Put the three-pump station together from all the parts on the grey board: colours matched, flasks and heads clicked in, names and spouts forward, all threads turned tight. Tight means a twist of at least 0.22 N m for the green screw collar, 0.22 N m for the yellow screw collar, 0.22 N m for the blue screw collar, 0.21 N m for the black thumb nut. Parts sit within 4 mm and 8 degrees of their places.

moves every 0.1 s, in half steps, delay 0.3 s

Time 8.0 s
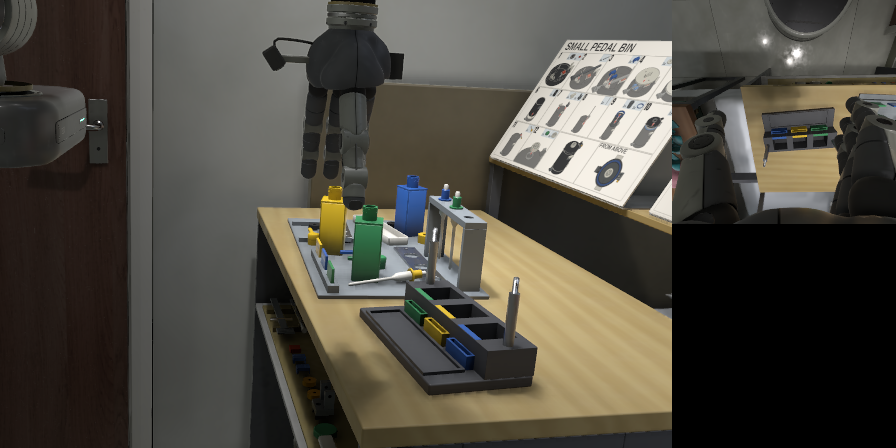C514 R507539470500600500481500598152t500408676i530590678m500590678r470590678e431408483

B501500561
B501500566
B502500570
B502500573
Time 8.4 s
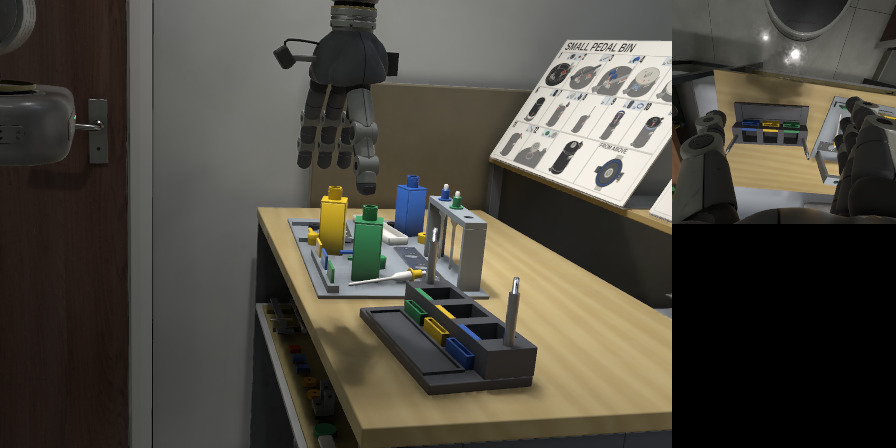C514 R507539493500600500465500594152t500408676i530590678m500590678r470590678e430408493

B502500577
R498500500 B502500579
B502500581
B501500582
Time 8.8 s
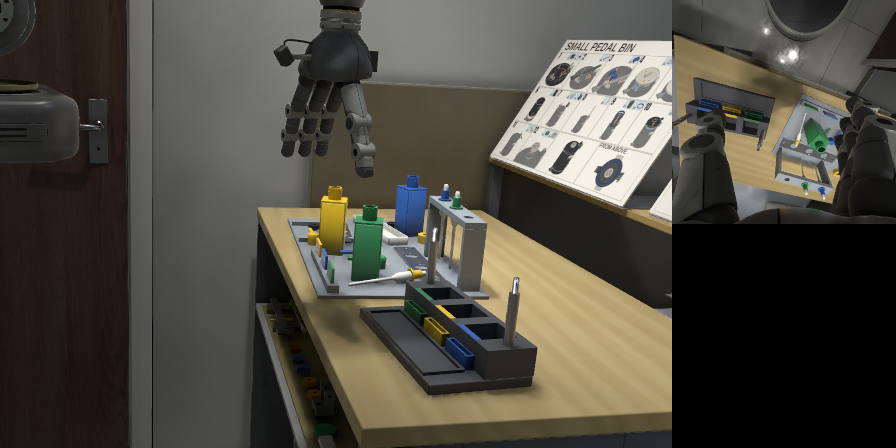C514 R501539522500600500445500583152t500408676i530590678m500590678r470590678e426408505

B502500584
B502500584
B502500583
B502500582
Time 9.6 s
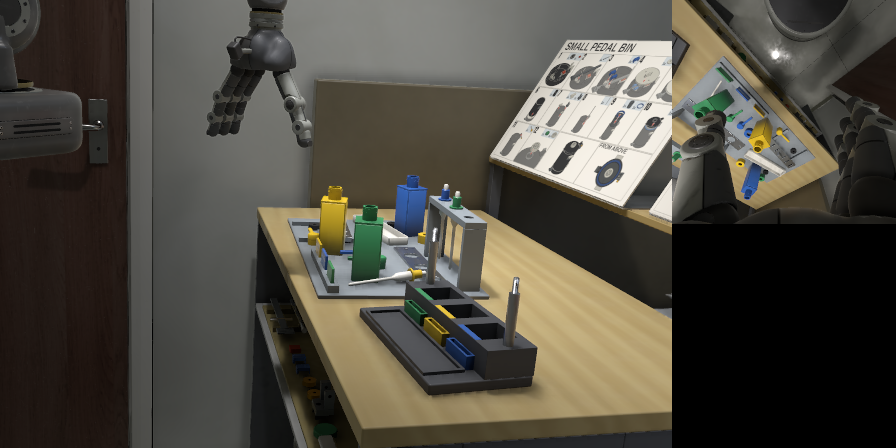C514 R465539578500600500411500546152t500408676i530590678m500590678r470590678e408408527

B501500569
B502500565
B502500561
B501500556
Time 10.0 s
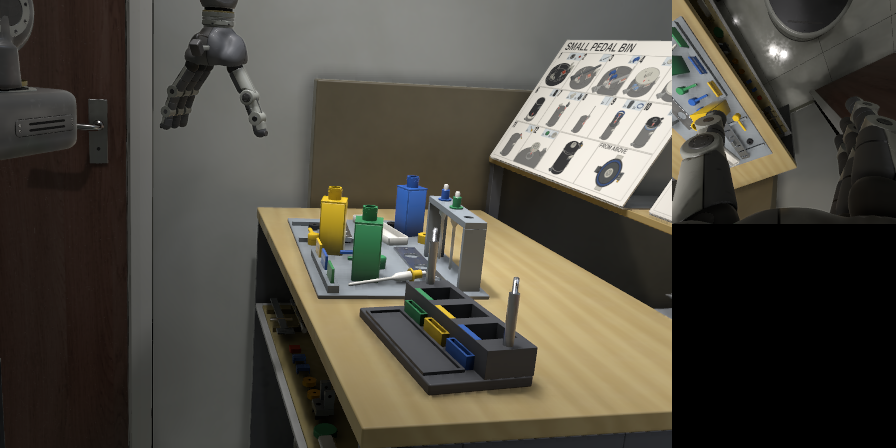C514 R441539596500600500403500525152t500408676i530590678m500590678r470590678e397408533

B501500551
R502498498 B501500545
B501500539
B501500533
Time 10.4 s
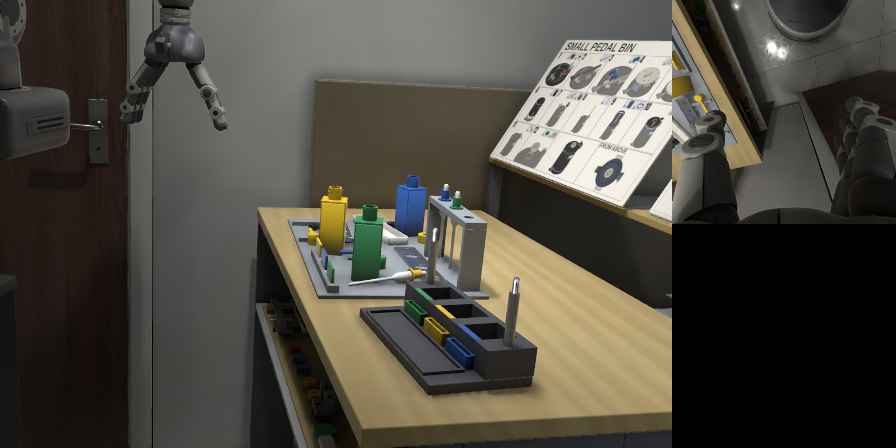C514 R419539606500600500400500508152t500408676i530590678m500590678r470590678e387408536

B501500527
B501500520
R502500500 B500500513
hold
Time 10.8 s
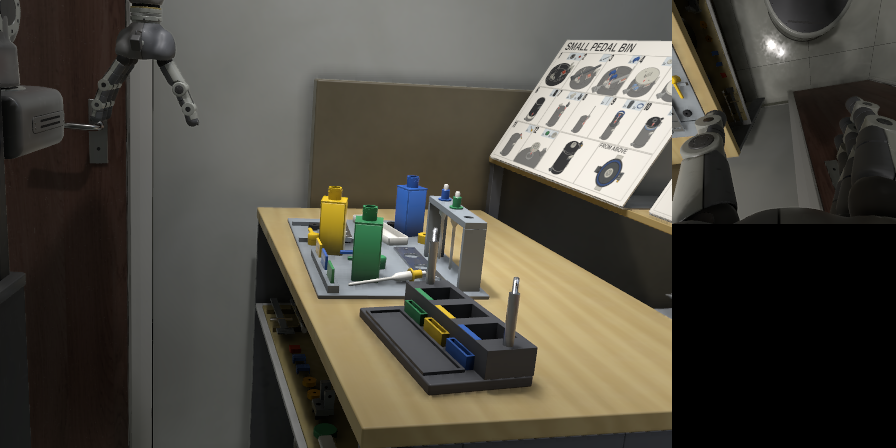C514 R406539610500600500400500497152t500408676i530590678m500590678r470590678e381408537

R502500500 B502500498
B506500488
B511500477
R502500502 B516500467
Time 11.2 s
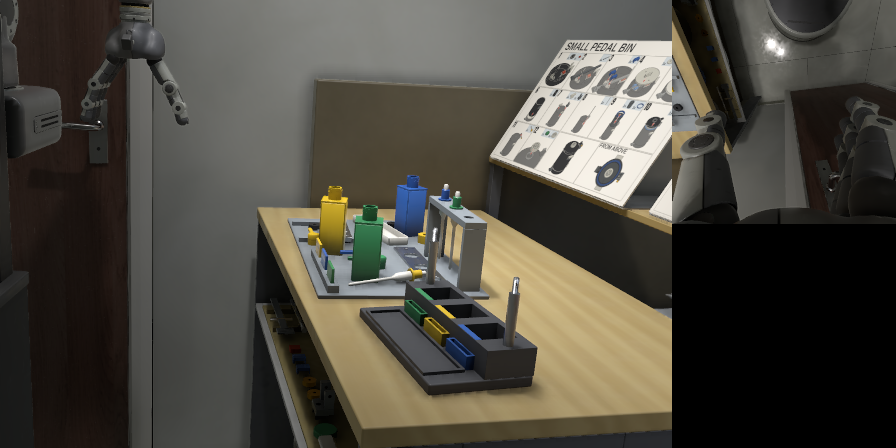C514 R404539610500600500400500495152t500408676i530590678m500590678r470590678e380408538

B520499458
R502500502 B524499450
B528499443
B532498436
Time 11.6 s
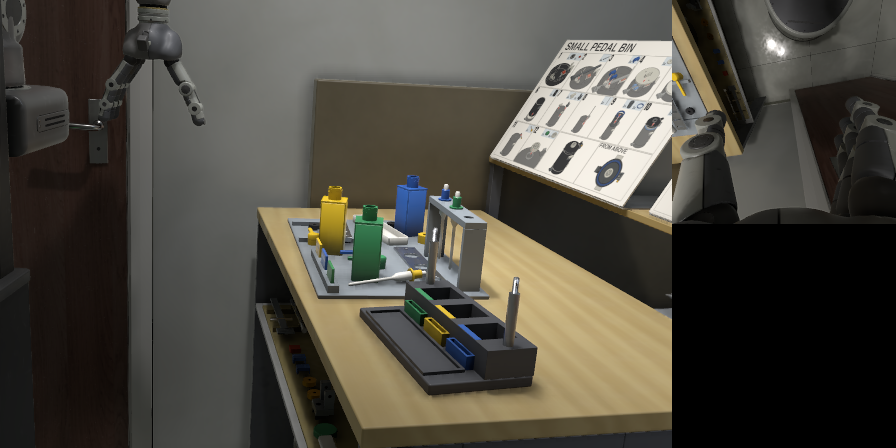C514 R416539614500600500400500505152t500408676i530590678m500590678r470590678e385408543

R502502500 B534498429
B536498426
B537497423
B539497420
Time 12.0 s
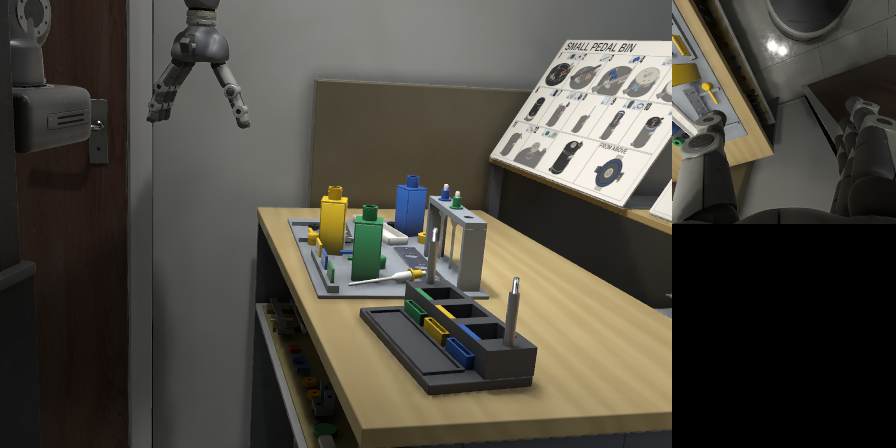C514 R442539618500600500403500524152t500408676i530590678m500590678r470590678e398408554

B539497422
B538497424
R500498498 B536497426
B534498430
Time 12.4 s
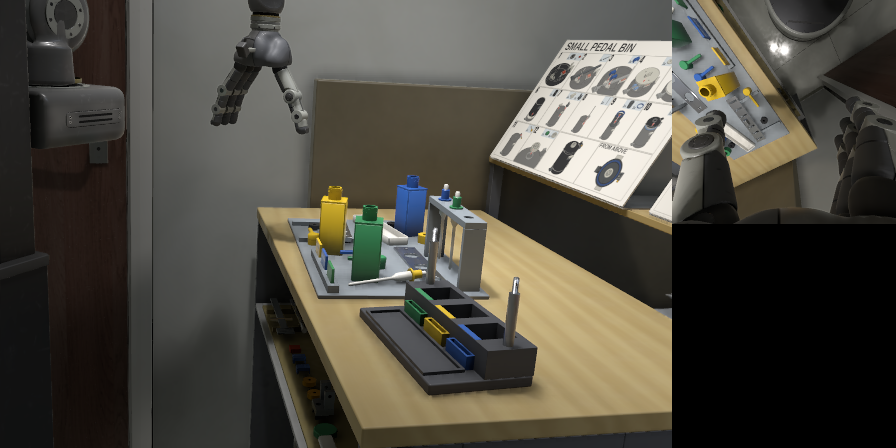C514 R474540615500600500411500546152t500408676i530590678m500590678r470590678e416408564

B531498436
B528498442
B525498449
R500500500 B521499459
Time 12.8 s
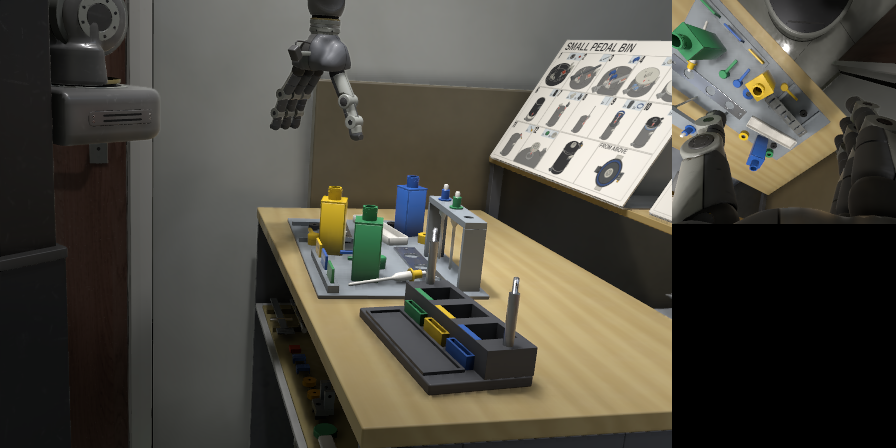C514 R502539606500600500424500564152t500408676i530590678m500590678r470590678e434408569

B516499469
B511499477
R496498501 B506499486
hold
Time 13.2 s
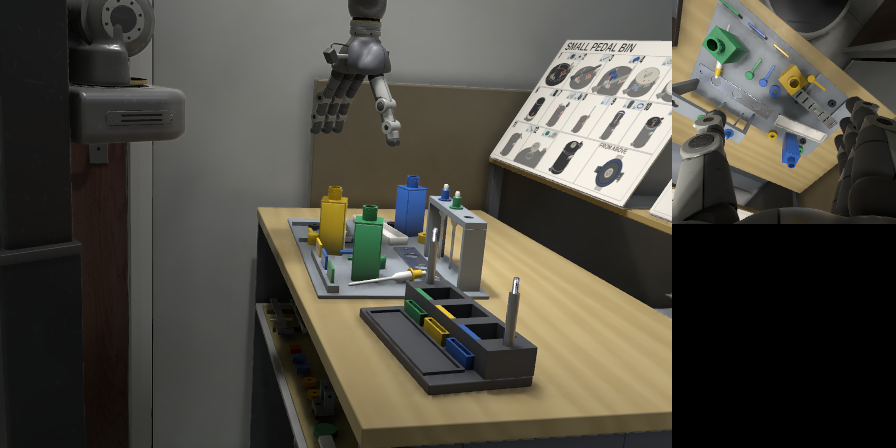C514 R518540598500600500433500574152t500408676i530590678m500590678r470590678e446408570

hold
hold
hold
hold
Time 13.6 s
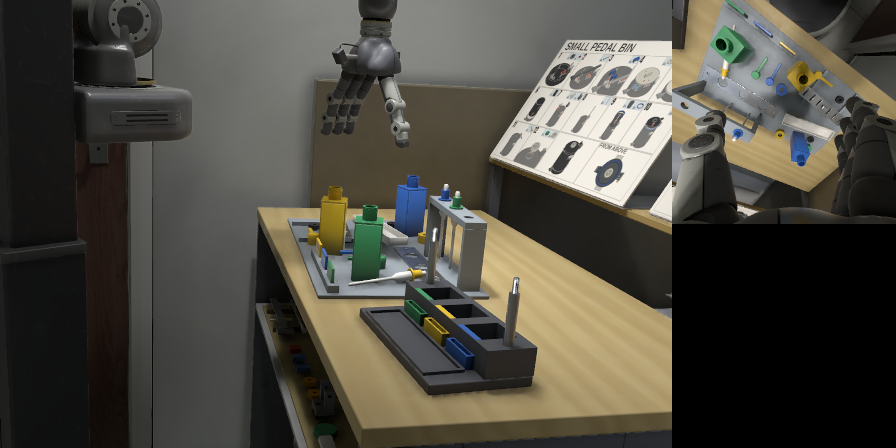C514 R520539597500600500434500575152t500408676i530590678m500590678r470590678e447408570

hold
B500500500
Ri500505498r500505498
Ri500516492r500516492
Ri500522488r500522488
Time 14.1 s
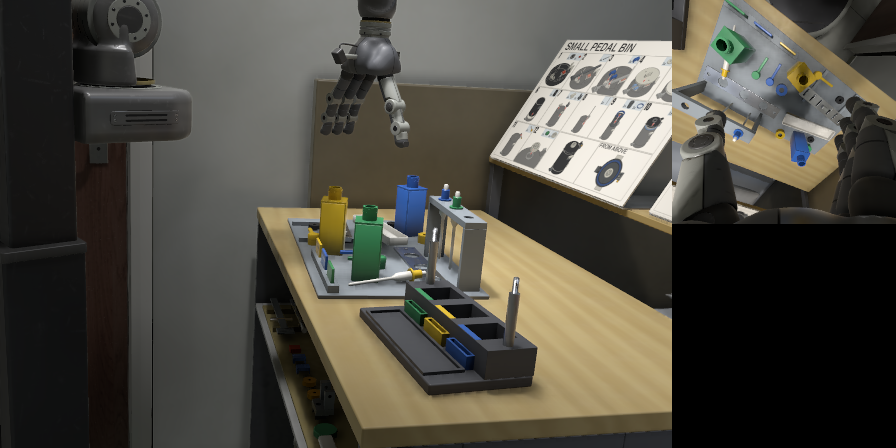C514 R520539597500600500435500576152t500408676i530590678m500590678r470590678e447408570

Ri500522486r500522486
Ri500516489r500516489
Ri500512491r500512491
Ri500508494r500508494
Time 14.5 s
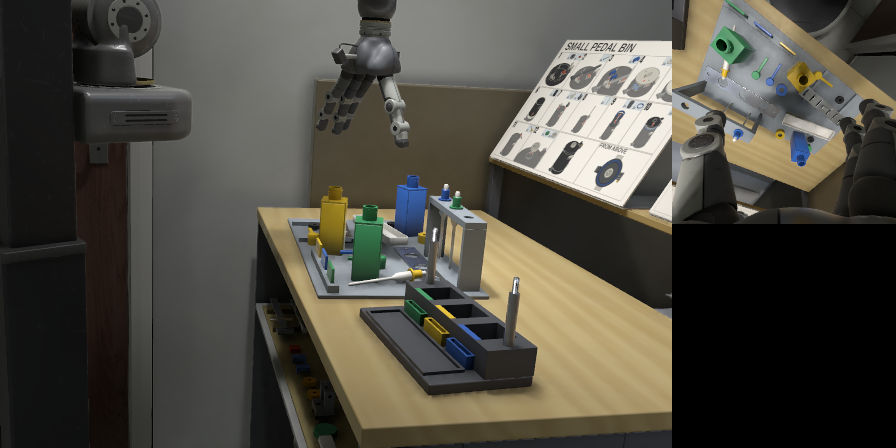C514 R520539597500600500434500576152t500407676i530611667m500590678r470611667e447408570

Ri500505496r500505496
R500498500t500503500m500497500
R500482500500504500500t500512500m500489500
R498464498500510500500m500489500
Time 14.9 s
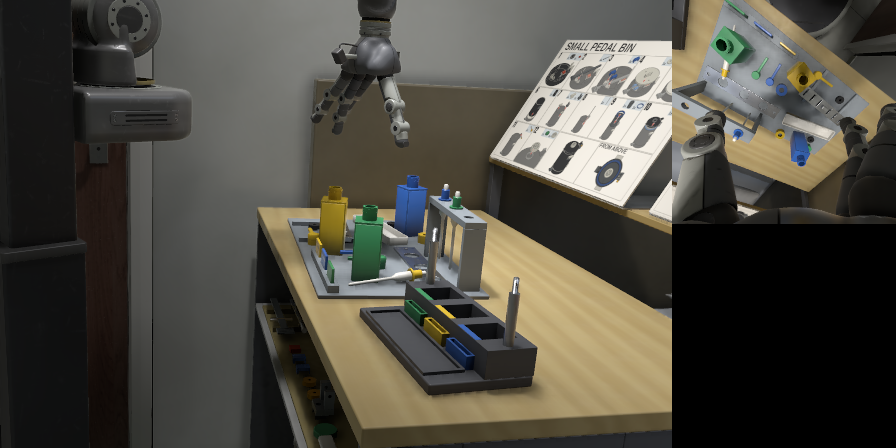C514 R520539597500600500434500576152t500407676i530624657m500590678r470624657e447408570

R493464495500538500500t500510499m500490499
R490478492500568500500t500508499m500490499
R490492490500586500500t500507500m500489500
R488500490500592500500t500507500m500488500
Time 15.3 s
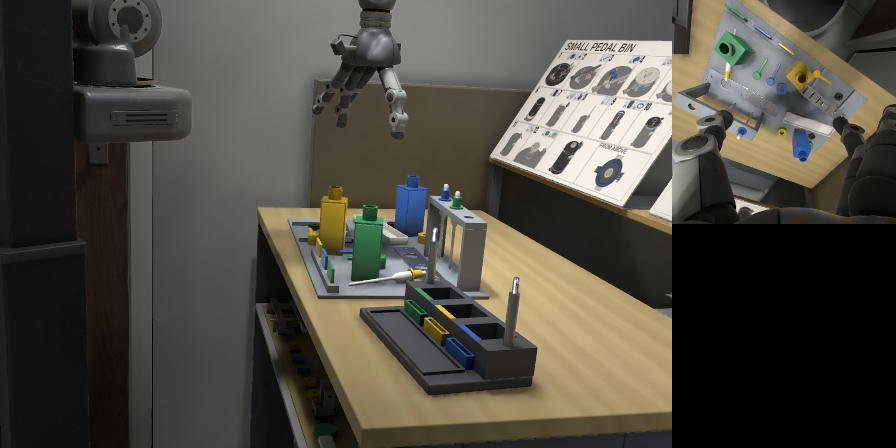C514 R519534596500600500445500584135t500419676i530625657m500577678r470625657e444406568

R488504490502594498500t500507500m500488500
R488506490502594498500t500507500m500488500
R486510491502594500500t500508500m500488500
R488510490502594500500t500508499m500488500
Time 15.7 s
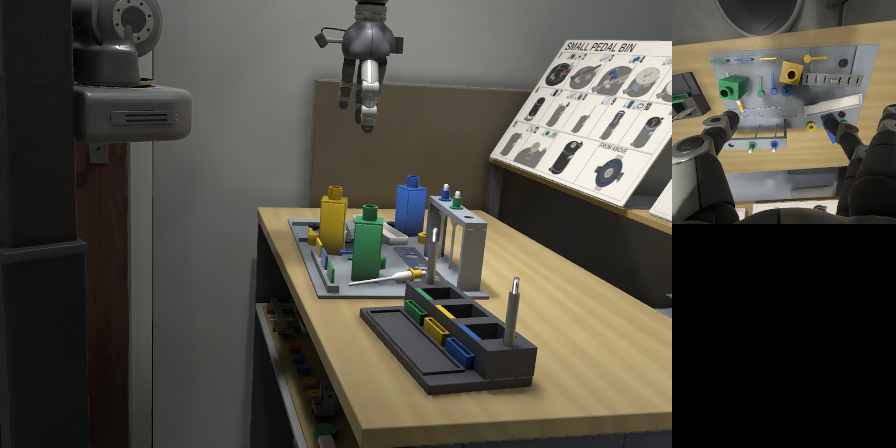C514 R517533594501600500511500599112t500428676i530625657m500563678r470625657e440405568

R488512490502594500500t500509500m500488496
R488512490502594500500t500509500m500488490
R485514489502594500500t500510500m500487483e489502517
R488514490502594500500t500510500m500489487
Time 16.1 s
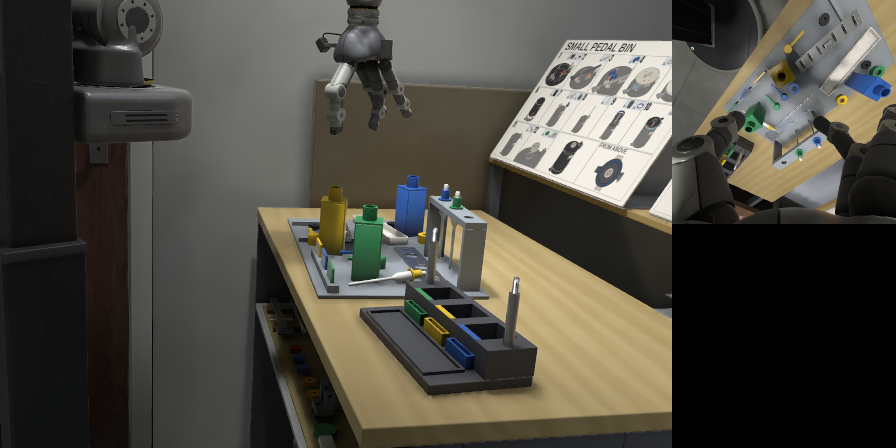C514 R514535592502600501574498567088t500437676i530625657m500548677r470625657e438405569

R488514490502592500500t500510500m500489493
R487514488502594500500t500511493m500490498
R487514488504594499500t500512488m500488499
R486514491504594499500t500512484m500494499
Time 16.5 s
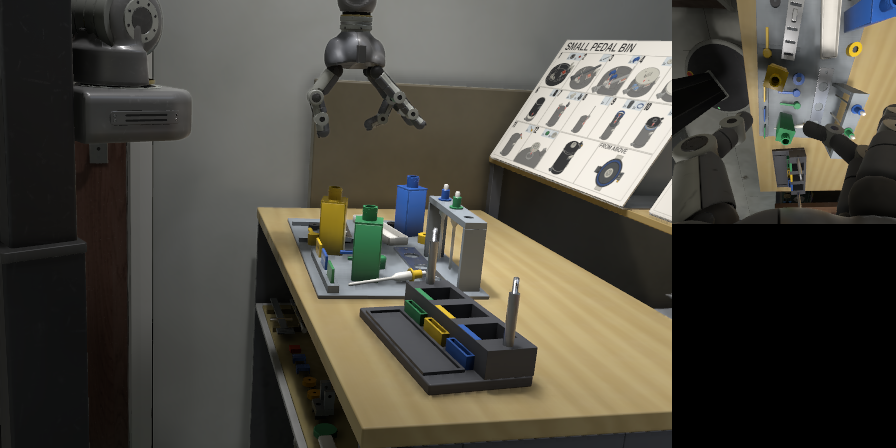C514 R511538590503600500600497501061t500447676i530625657m500532661r470625657e436405573

R486514491504594499500t500512488m500495500
R488516490502594500500t500509493m500496500
R488518490502594500500t500507497
R488520490504592499500t500505500e491510535
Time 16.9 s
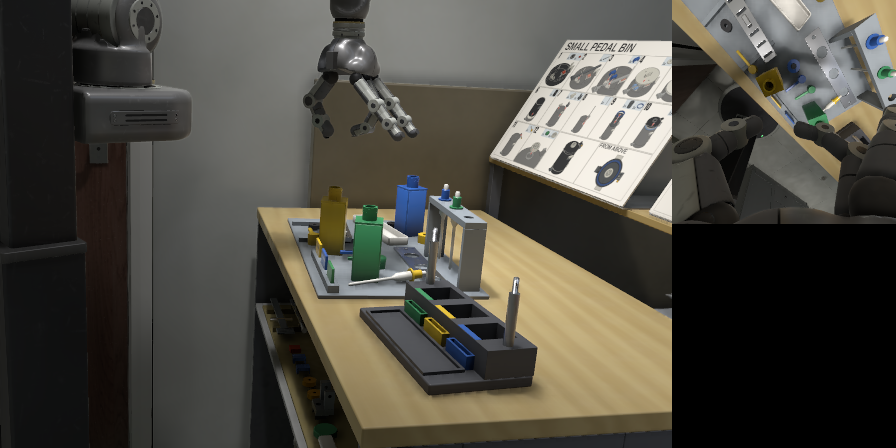C514 R508541587504600501575498434034t500464661i530625657m500522660r470625657e434405576

R488522490504592499500t500505501
R488524490504594499500t500507500
R488528490504594499500t500506500
R488532490506594499500t500505500
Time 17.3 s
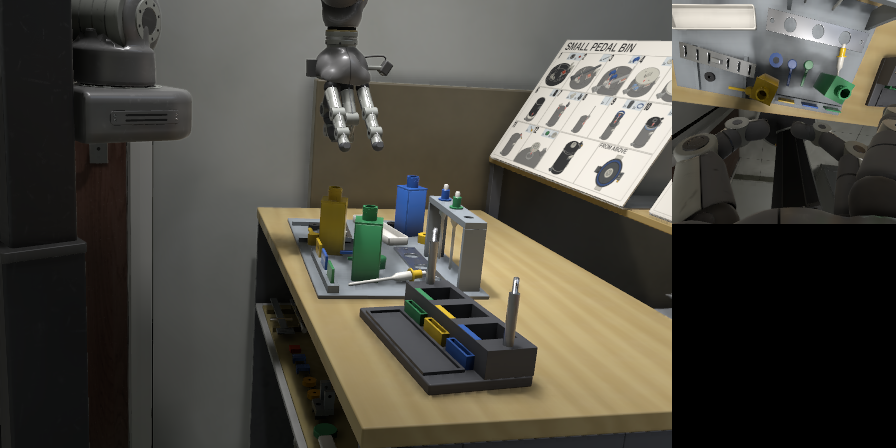C514 R505546585504600501514500401024t500471658i530625657m500519660r470625657e432408583

R488538490506594499500t500501500
R487546488504594501500t500502499i500499501m500494498r500499501
R487560488504592501500t500502500i500500499m500499500r500500499
R488572490506590499500t500503498i500499501m500496498r500499501
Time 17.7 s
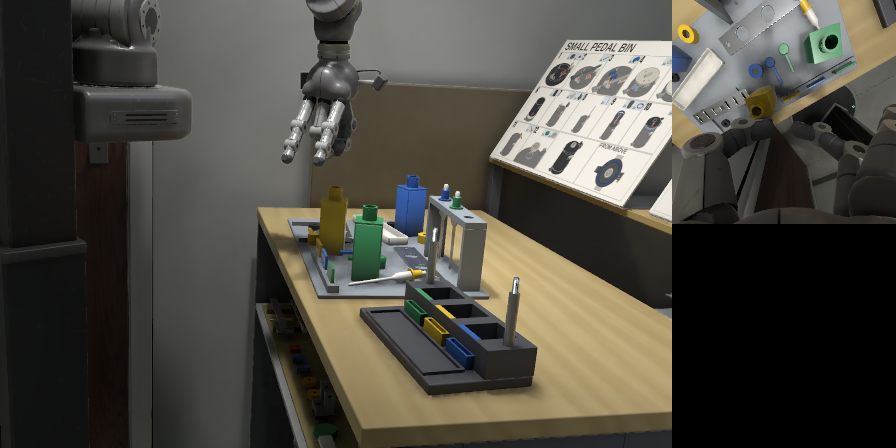C514 R503553583505600501444504417018t500477658i530625657m500518660r470625657e431413594

R490584492504574499500t500502500i500501499m500503501r500501499
R492588493504554499500
R495574497502530500500m500503501
R498550498
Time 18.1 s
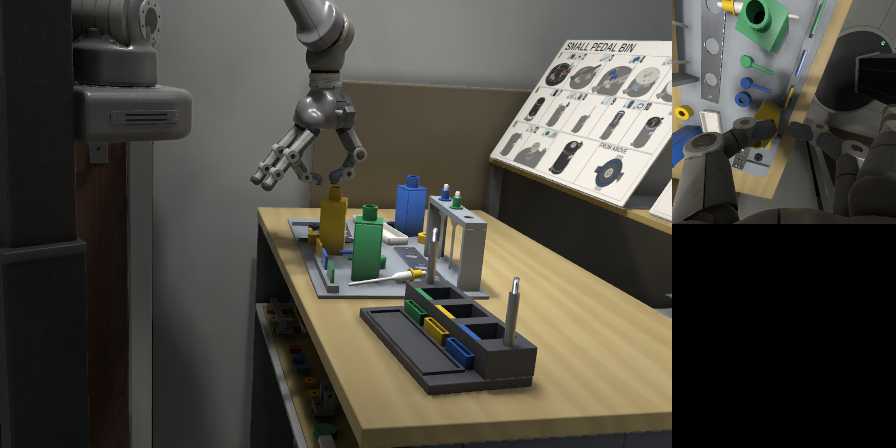C514 R500569581506600501405506470013t500479657i530625657m500515659r470625657e438425608

R498526500i500503497r500503497
R500510500i500503497r500503497
R500504500
hold
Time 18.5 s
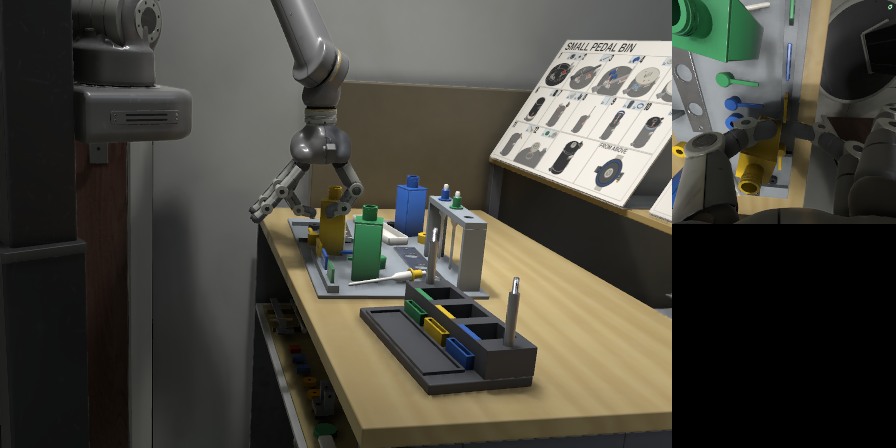C514 R499581581506600501402506483015t500480658i530623659m500518660r470623659e446433614

hold
R500512500500502500500
R498528500
R498538502
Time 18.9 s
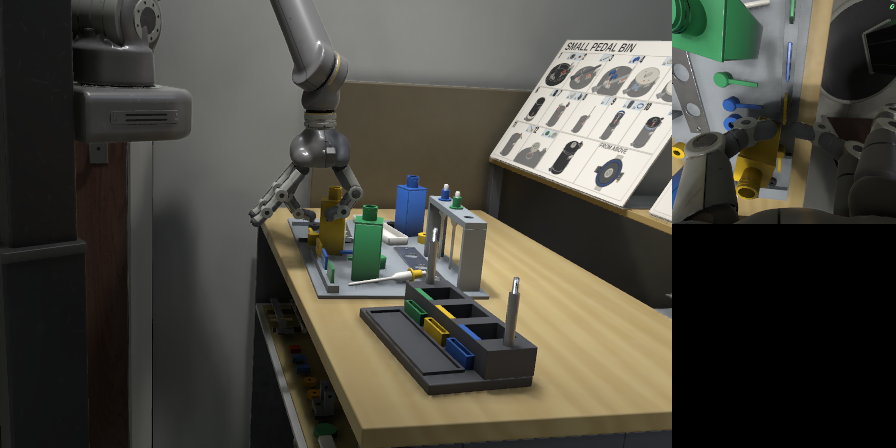C514 R499581581506600501402506482015t500480658i530622659m500518660r470622659e446433614

R500540502
R500532500
R498522498
R498512500
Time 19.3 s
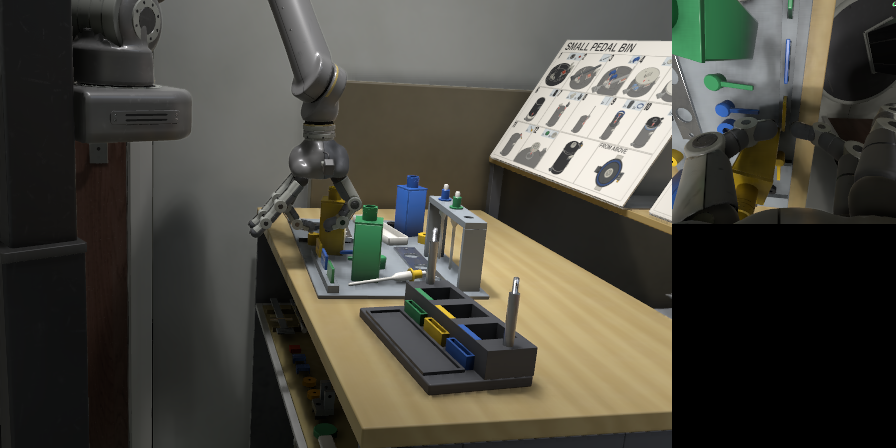C514 R499589581506600501402506483015t500480658i530622659m500518660r470622659e451439616

R500506500
hold
hold
hold
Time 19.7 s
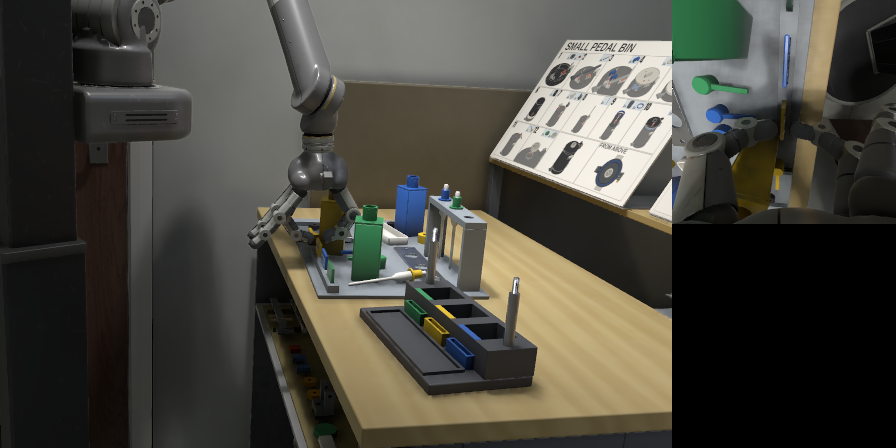C514 R499592581506600501402506483015t500480658i530622659m500518660r470622659e453442617

Rt500505500i500502498m500495500r500502498
hold
Rm500495500
Rt500504500i500503497m500495500r500503497
Rm500495500
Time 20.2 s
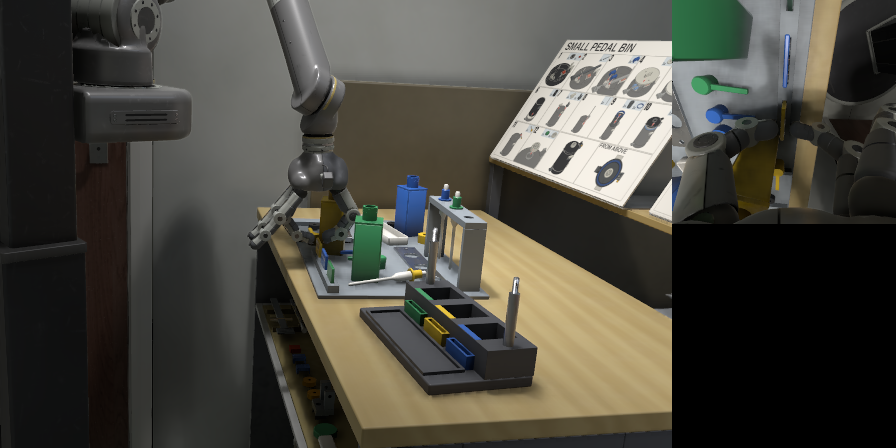C514 R499592581506600501402506483009t500483658i530621660m500515660r470621660e453442617

Rt500504500m500495500
Rt500504500m500496500
Rt500504500
Rt500500499m500498499
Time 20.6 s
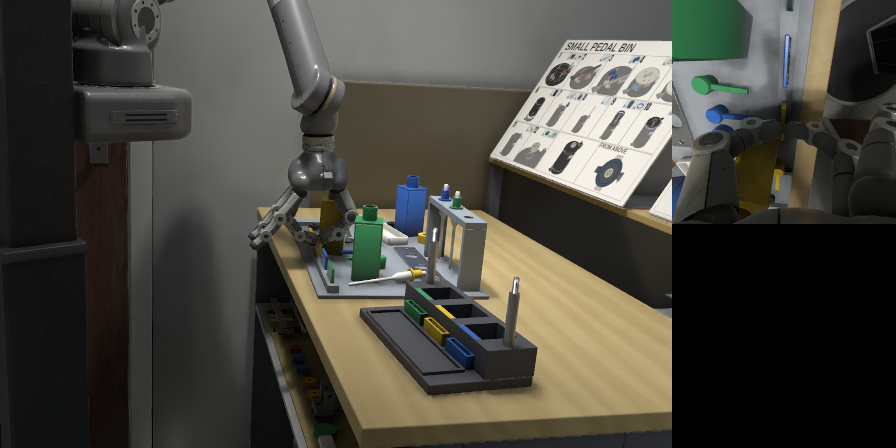C514 R499592581506600501402506483000t500486658i530621661m500509660r470621661e453442617

Rt500502498i500502499m500495497r500501499
Ri500499501r500499501
Rt500503498i500497502m500494497r500498502
Ri500495504m500493497r500497502
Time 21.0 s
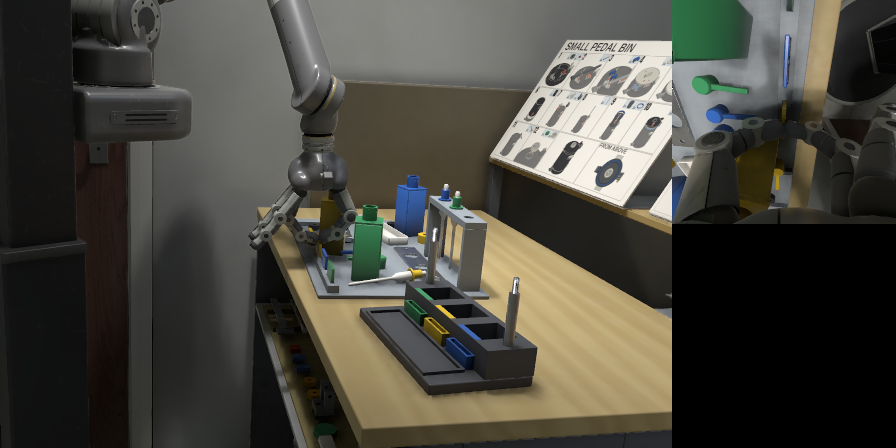C514 R499592581506600501402506483000t500487658i530621660m500509660r470620661e453442617

R500490500t500504497i500494505m500493496r500496503
R500470500t500505497i500492506m500492496r500495504
R502442498m500491495r500492505
R503412493
R508396482t500506497i500495503r500495504
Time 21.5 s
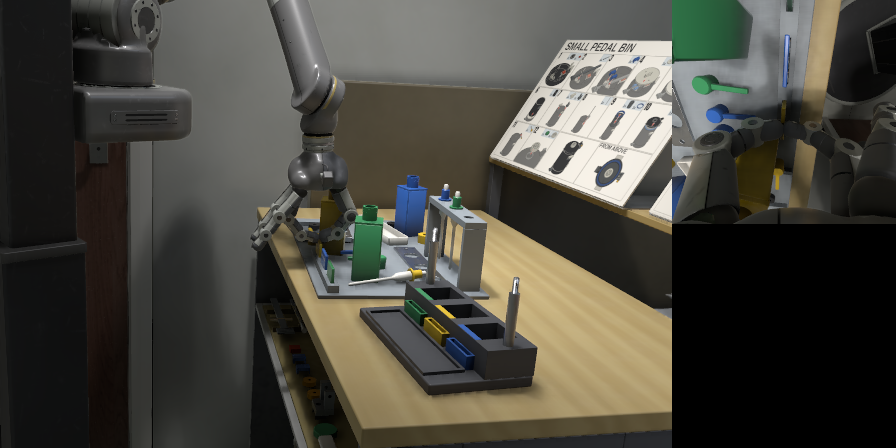C514 R499591581506600501402506483000t500487658i530616665m500508660r470615665e451439616

R515392466500500500500i500494504r500492505
R528404443500498500500
R539426418i500495503r500497502
R548456401500498500500i500498501r500498501
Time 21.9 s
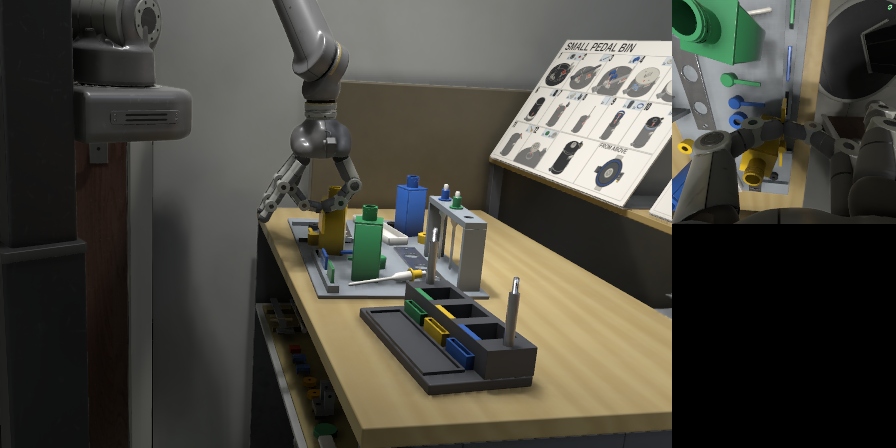C514 R500571578506600501402506483000t500487658i530608670m500508660r470608670e440424607

R554484392498496500500
R554504390498496500500i500499500r500499500
R552512392500496500500i500498501r500499500
R552512392500496500500i500497501r500498501
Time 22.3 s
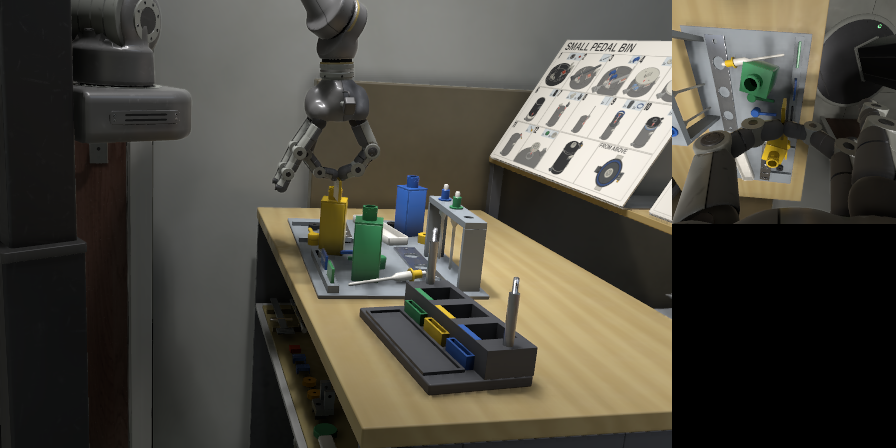C514 R509557560507600502402507481000t500487658i530603673m500508660r470602674e448420596

R552512392i500496502r500497501
R552512390498496498500
R552512390i500496502r500497501
R552512390500496498500r500497501
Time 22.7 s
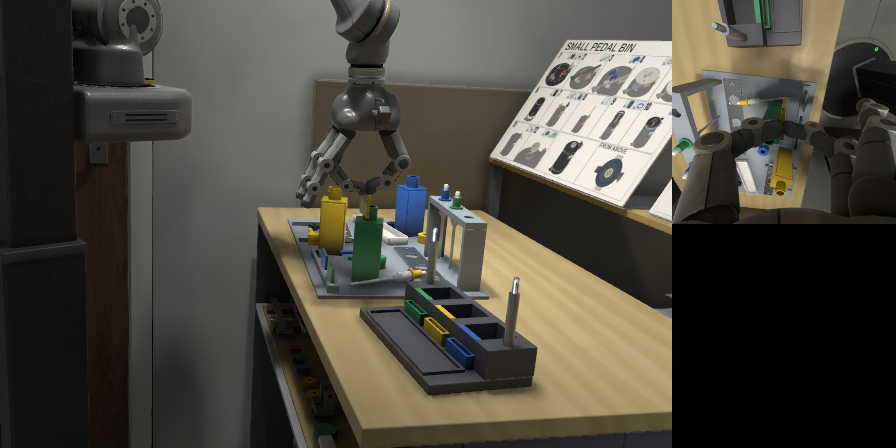C514 R521560536505600502403506478000t500487658i530600674m500508660r470600674e468425585

R552516390500496498500
R552524392500496498500
R550538399
R542554413500498498500
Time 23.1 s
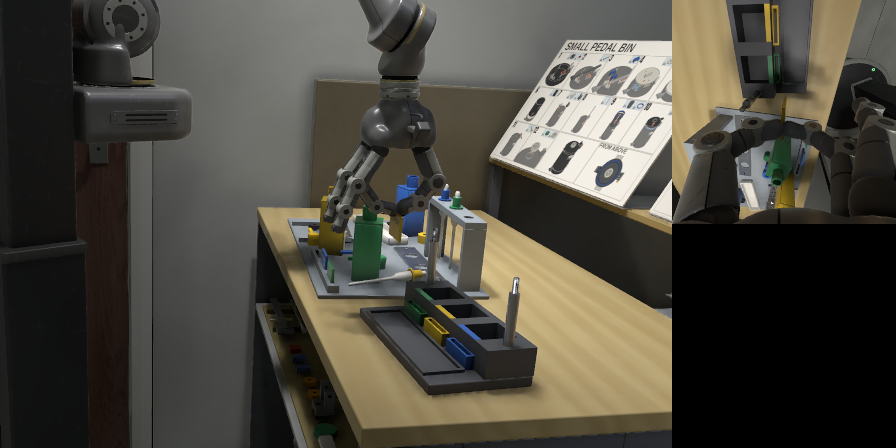C514 R532563512506600502403506475000t500487658i530597676m500508660r470596676e484434571

R531568436
R519566463
R507552486498500498500
R502532500
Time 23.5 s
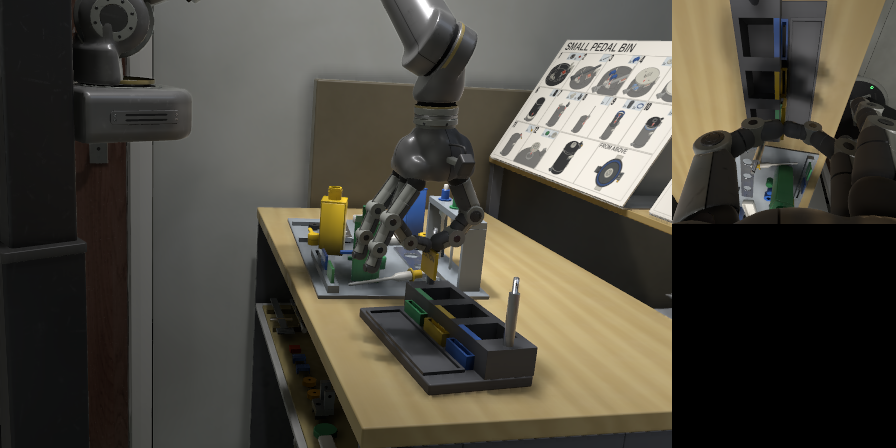C514 R542573491505600502404506473000t500487658i530596676m500508660r470595676e497447556

R500518502
hold
R500502500
hold
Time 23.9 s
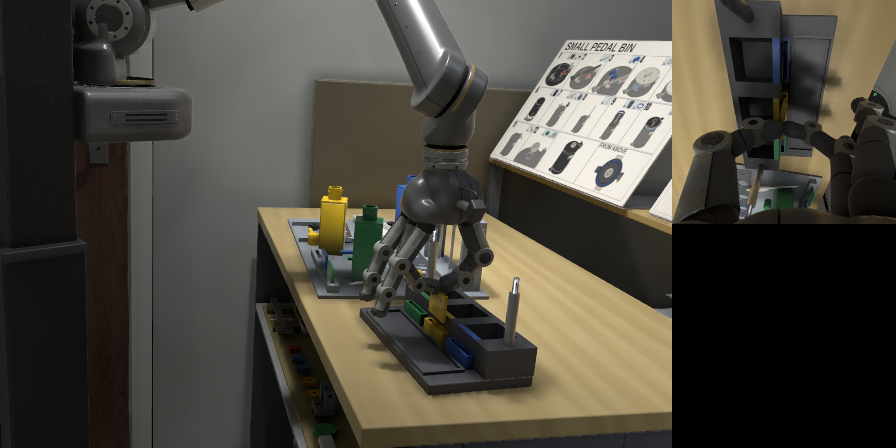C514 R544583488505600502404506473000t500487658i530596676m500508660r470595676e500453553

hold
hold
R502502500507498503500
R504504499513498503500
R502508498511498504500
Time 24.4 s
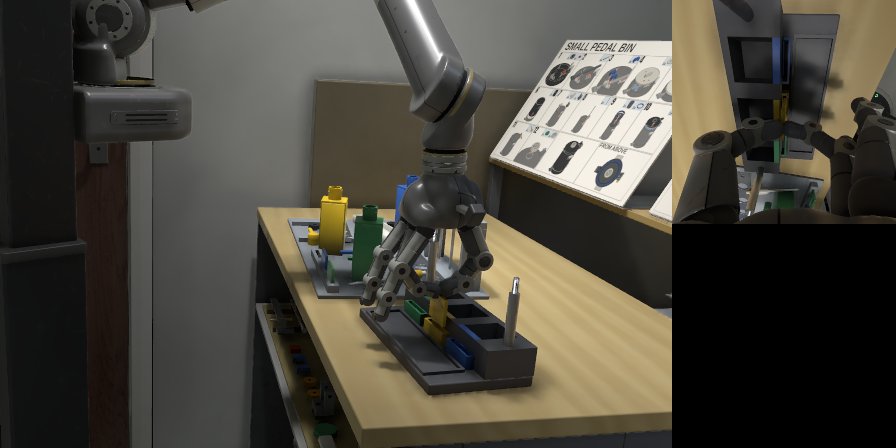C514 R544583487506600501404506473000t500487658i530596676m500508660r470595676e500453553

R500510498507500503500
R500506498
R501502496
R500504500495500497500
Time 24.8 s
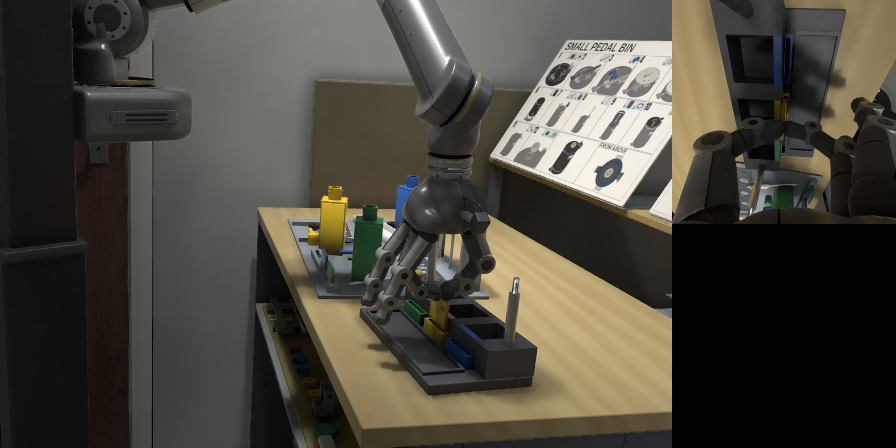C514 R544585487503600508404505472000t500487658i530596676m500508660r470595676e501456548

R499508504491500496500
R499512506489500496500
R497514505489500498500
R498512502
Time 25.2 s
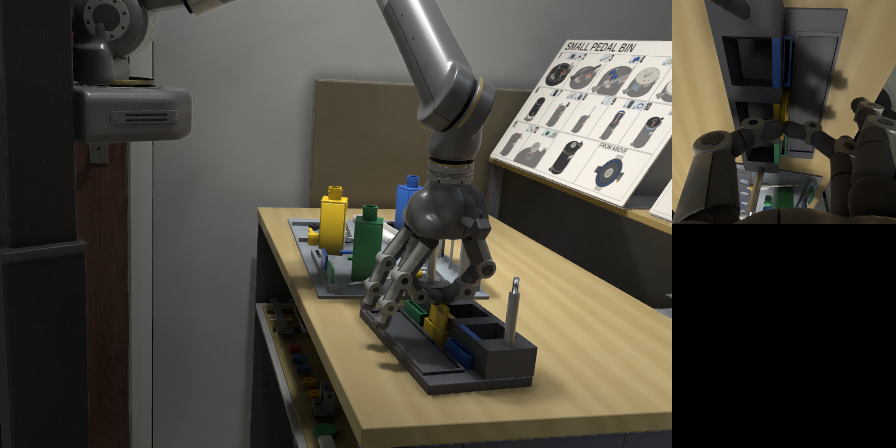C514 R544586487504600507404506472000t500487658i530596676m500508660r470595676e501456550

R498508500498500498500
R500506500
hold
hold
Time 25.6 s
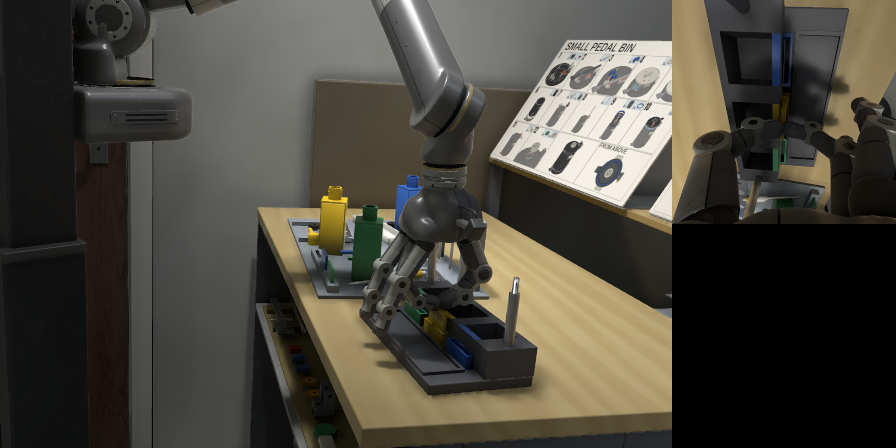C514 R544589488506600501404506472000t500487658i530596676m500508660r470595676e501457552

hold
Rt500503498m500495497
Rt500500501m500499500
Rt500498500m500502500
Rt500497500i500502499m500504500r500502499
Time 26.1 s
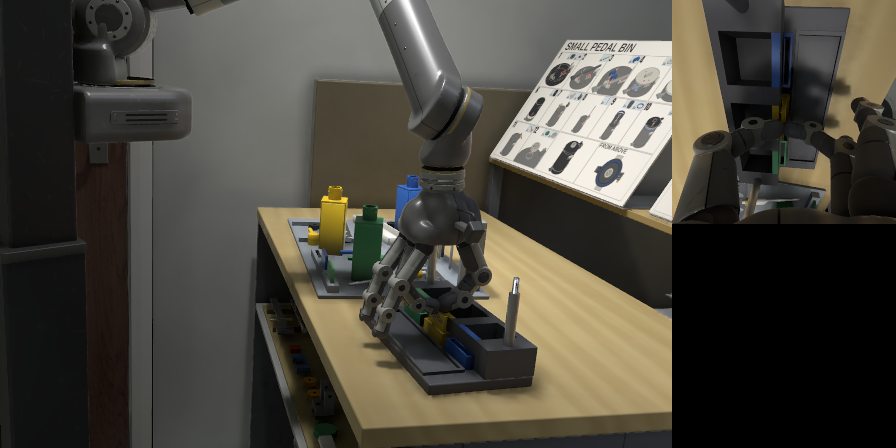C514 R544589488506600501404506472000t500487658i530596676m500508660r470595676e502457552

Rt500493500i500515492m500509500r500515492
Rt500494500i500517490r500517491
Ri500515490m500505500r500516490
Rt500498499i500511491r500515489
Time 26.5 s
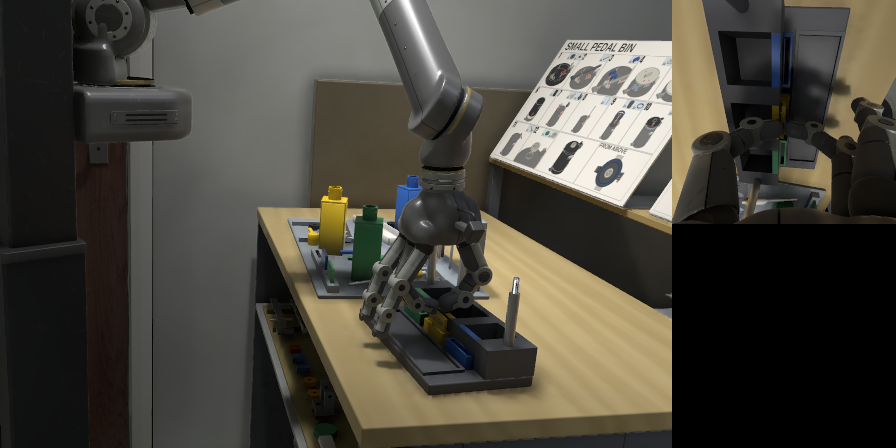C514 R544589488506600501404506472005t500484659i530601674m500512660r470599674e502457553

Ri500512491r500513490
R500496500i500509493m500501500
R500480500
R498460502i500502498
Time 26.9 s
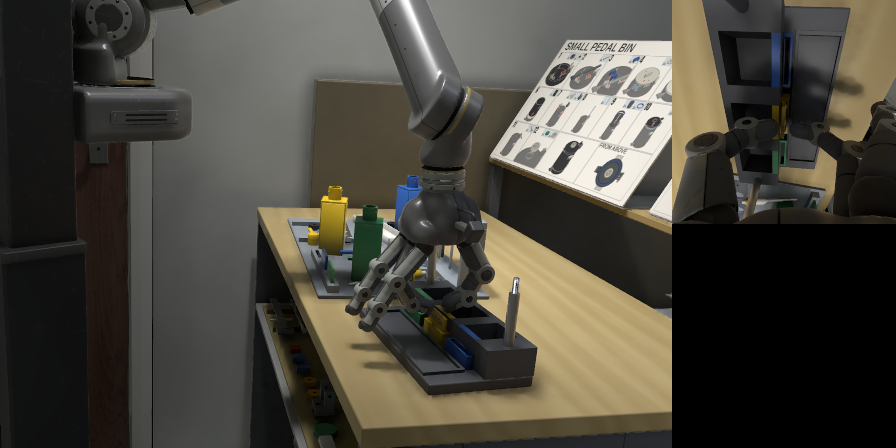C514 R544589488506600501404506472013t500480658i530619662m500517660r470620661e502457553

R493434514r500501499
R484416530498502500500
R471418553494502499500
R458432579492502500500
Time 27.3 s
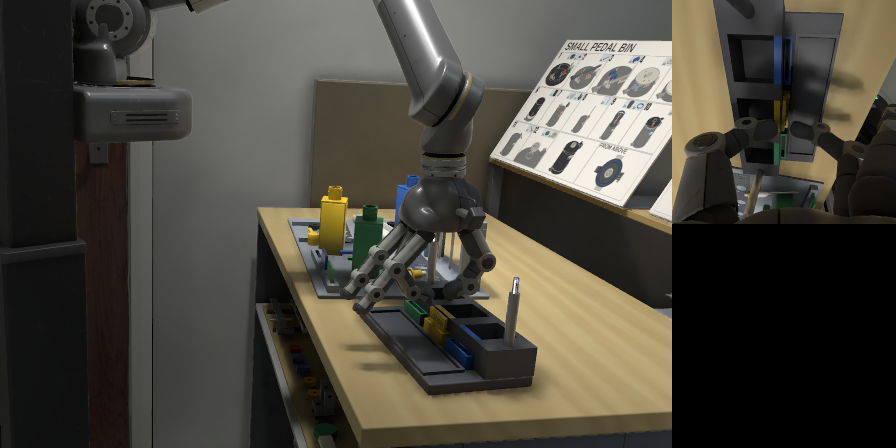C514 R544581489506600501404506472014t500480658i530624657m500518661r470624658e498451555

R449454595492504500500
R445472602492504500500
R445484602492504500500
R444488600492504500500
